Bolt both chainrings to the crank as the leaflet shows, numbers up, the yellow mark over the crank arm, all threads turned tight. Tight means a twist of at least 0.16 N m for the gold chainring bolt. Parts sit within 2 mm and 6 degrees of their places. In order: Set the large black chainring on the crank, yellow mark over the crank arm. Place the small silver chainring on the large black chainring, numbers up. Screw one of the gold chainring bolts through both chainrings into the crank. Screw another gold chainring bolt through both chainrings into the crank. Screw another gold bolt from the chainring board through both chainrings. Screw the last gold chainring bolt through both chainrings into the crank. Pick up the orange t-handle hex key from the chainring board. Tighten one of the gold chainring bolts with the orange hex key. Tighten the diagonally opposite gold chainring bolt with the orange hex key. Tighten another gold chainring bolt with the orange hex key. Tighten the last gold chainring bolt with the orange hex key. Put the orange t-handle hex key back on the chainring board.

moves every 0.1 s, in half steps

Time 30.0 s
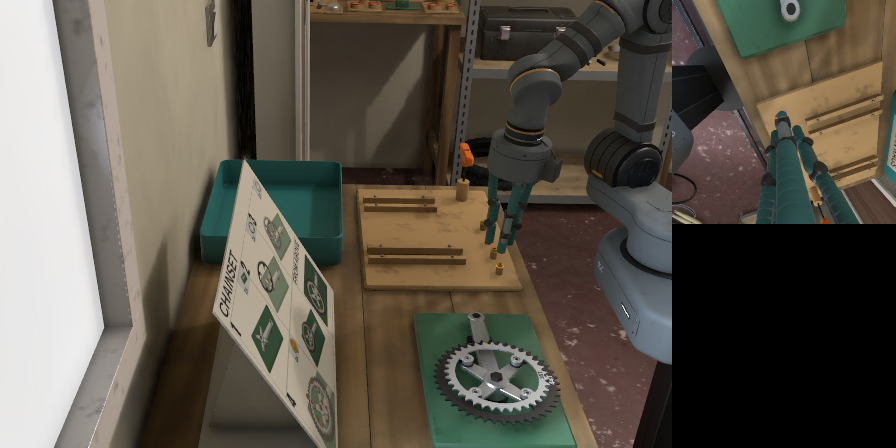C530 R580680552497600501411498455026e630575567

R518550522496492487500
R505532507501496496500
R500516500
R500504498
hold
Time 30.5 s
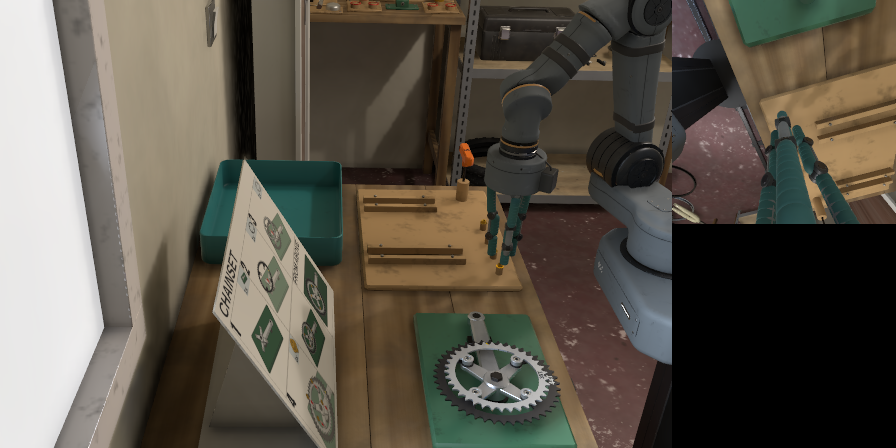C530 R581686553500600500412500452026e624575566

hold
hold
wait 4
R500510502500500500494
R499520504
R499524504
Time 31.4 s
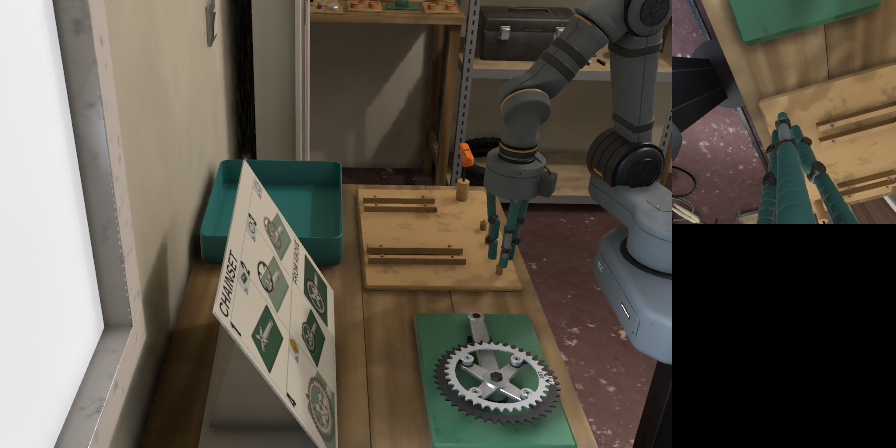C530 R581689554501600500412500453020e623576565

R500520502
R500512502
hold
R500500500
R500500500500500500480
hold
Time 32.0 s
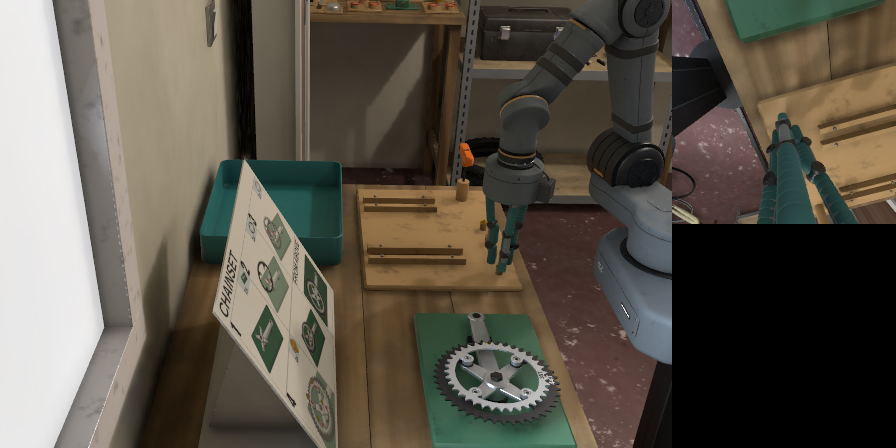C530 R581691554500600500412500452020e621576565

hold
hold
hold
hold
hold
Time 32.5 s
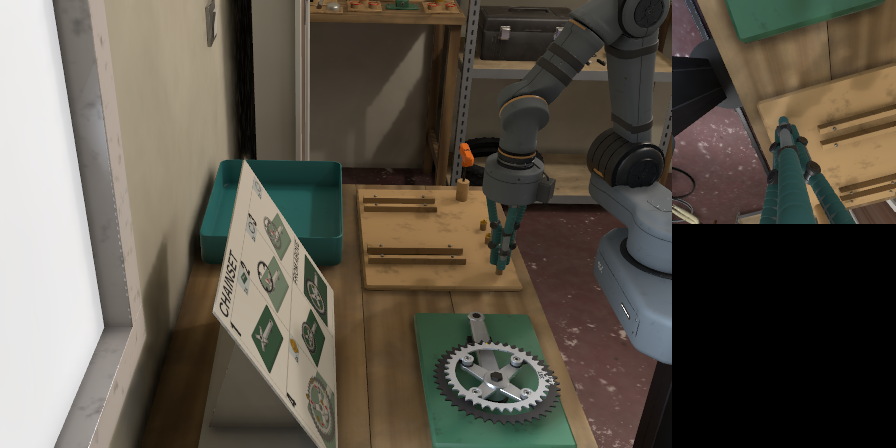C530 R581691554500600500412500452008e621576565

hold
hold
hold
R500484500
R498464498502498500500
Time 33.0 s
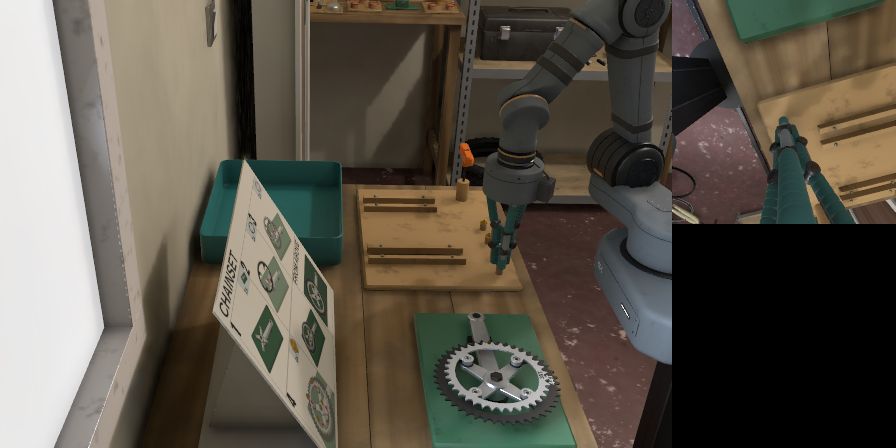C530 R581690554501600500412500453007e622576565

R488442489505488507500
R472430478509476518500
R453436458513470529500
R439448437513466539500
R435464420508462540500e504500501
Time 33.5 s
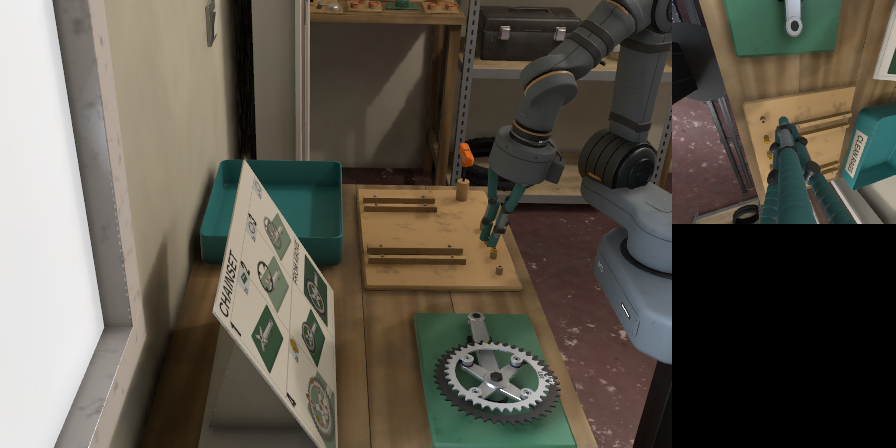C530 R571674546478597507425488434007e631575568

R443476409503462537500
R456482402496462530500
R468488396494460521500
R481494392494458511500
R493496391495456503500
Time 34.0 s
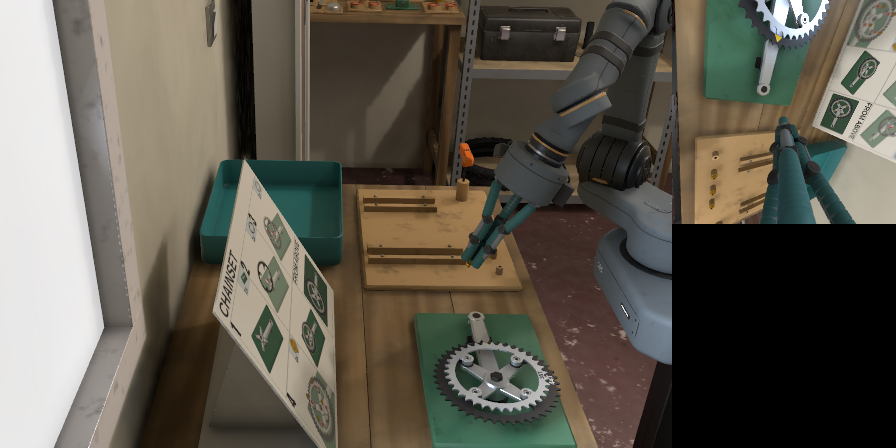C530 R560669519456589493459473413007e625575564

R500498390498456502500
R497500391500456502500
R499500392502456502500
R501500392504454503500
R507502393508454500500
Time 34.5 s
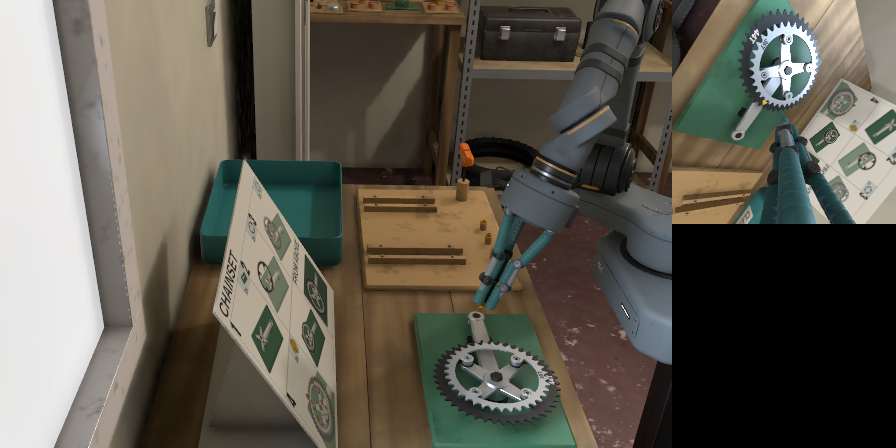C530 R560669489461589477499474403007e614575551

R516506399514452493500
R535512415529450477500
R553516429544448464500
R549528430542452464500
R531540435535460470500
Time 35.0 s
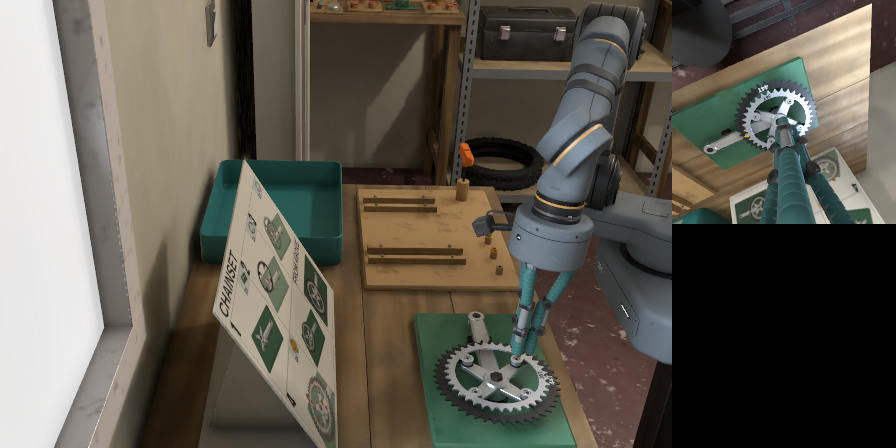C530 R570673466492599493539496408007e598580522

R512542460520474484500
R503534484507488495500
R500518502
hold
hold
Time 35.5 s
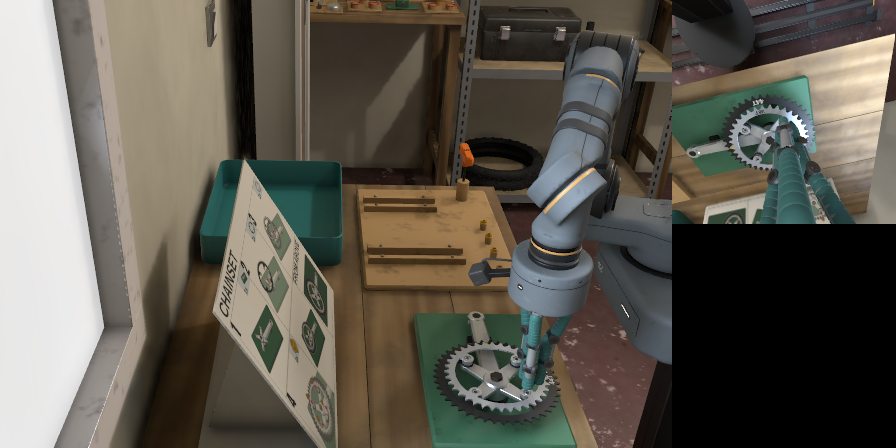C530 R572680461500600502550501414007e593584509

hold
R500500500
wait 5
R500502500
R500506500
R500506500498500502500
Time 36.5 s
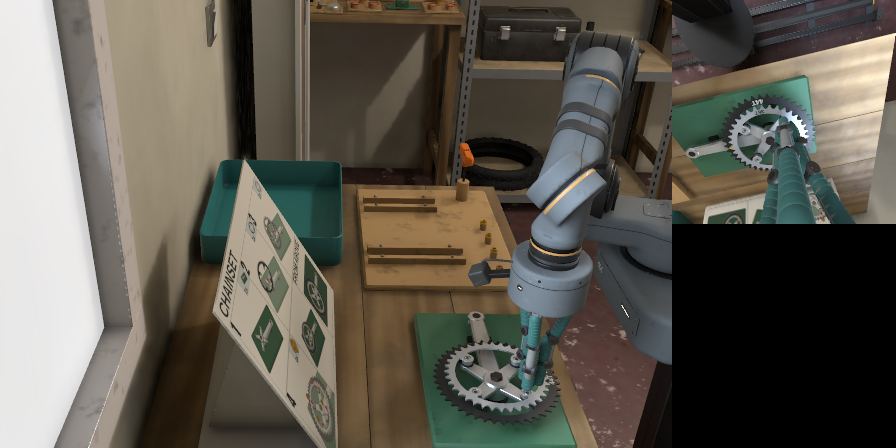C530 R572680461500600502550501413007e593584509

R500506498
R500506498
R498508500
R498510500
R500508500
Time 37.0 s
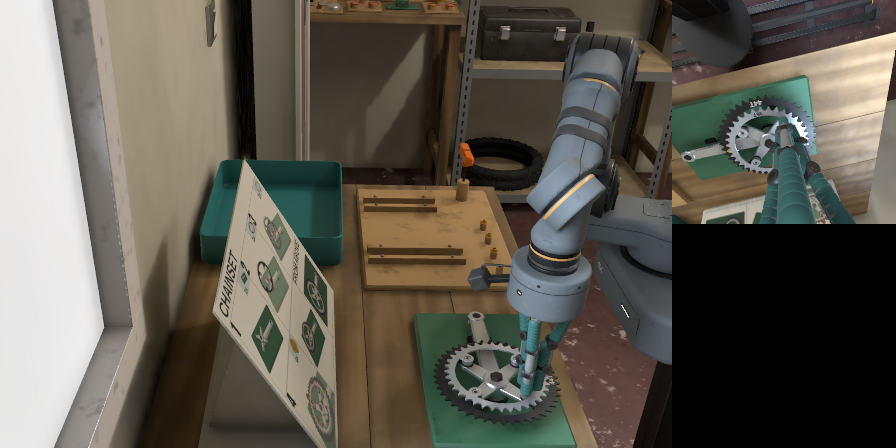C530 R572682460500600501550501413007e593585509

R500506500
R500500500
hold
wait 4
R500500500500536500500
R500500500500572500500
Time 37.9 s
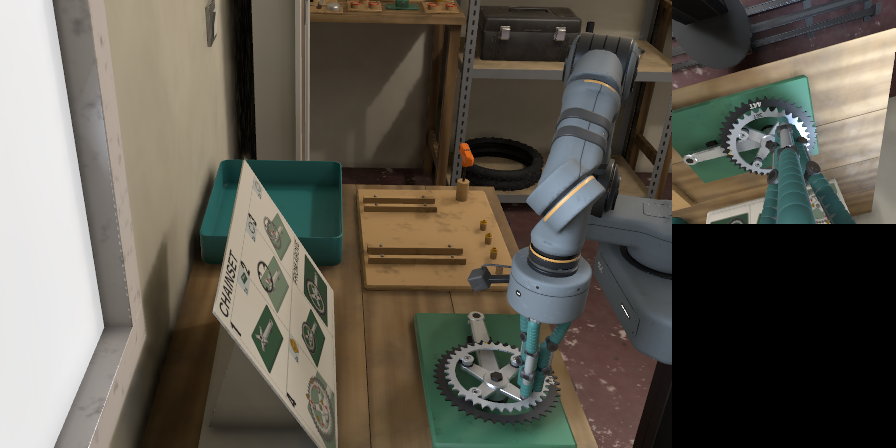C530 R572683460500600501541501409007e593585509

R500500500500592500500
R500500500498600500500
R500500500498604500500
R500500500500604500500
R500500500500606498500
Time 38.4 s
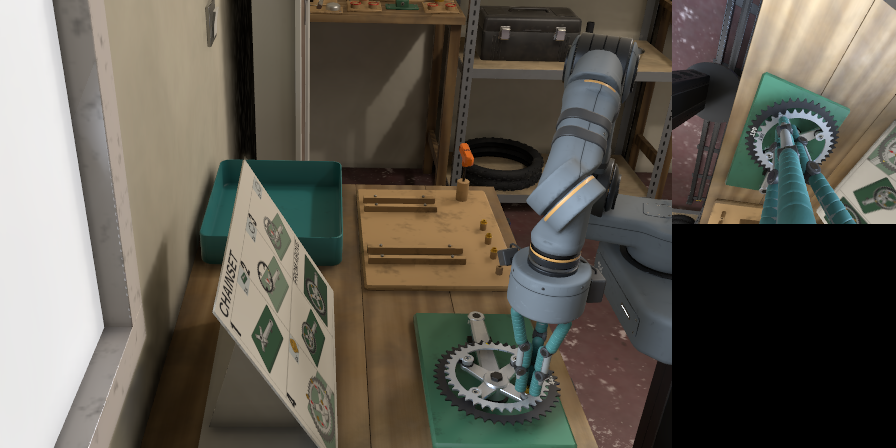C530 R572683460499600501451500413007e593585509

R500500500498606500500
R500500500498606500500
R500500500498604500500e499508504
R500500500498604498500
R500500500498606498500
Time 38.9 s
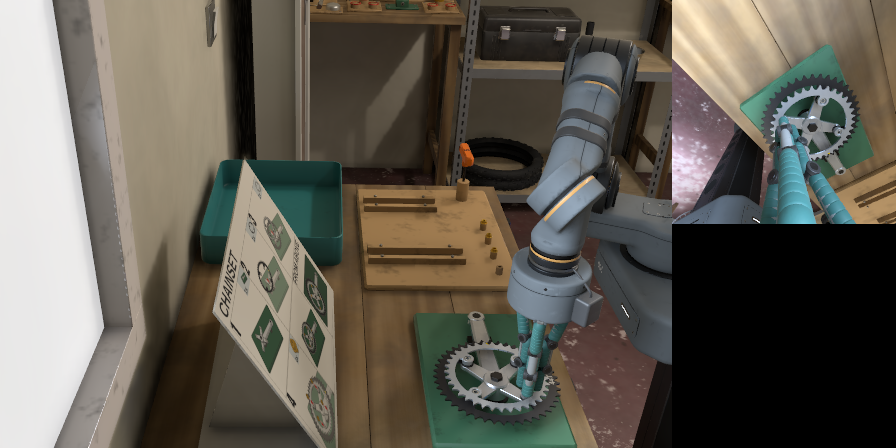C530 R572683460500600500400500493007e593586510

R500500500500606500500
R500500500500604500500
R500500500498604500500
R500500500498606500500
R500500500498604500500
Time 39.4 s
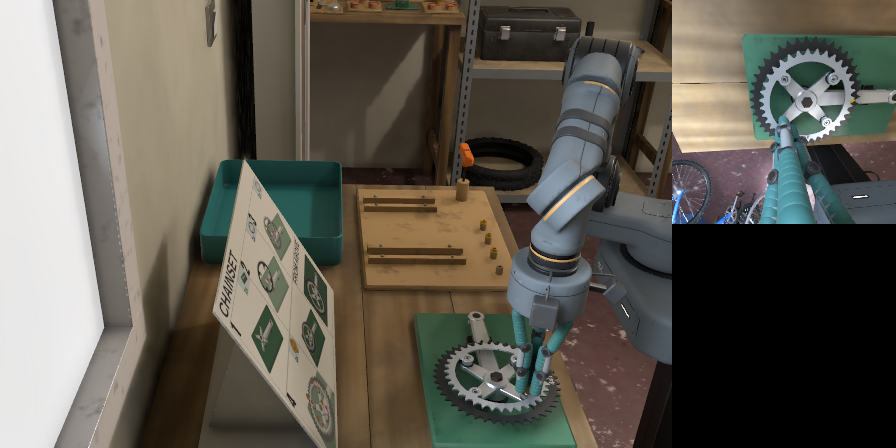C530 R572683460499600500440499580007e593587510

R500500500498604500500
R500500500498606500500e503508505
R500500500498606500500
R500500500498604500500
R500500500498604500500
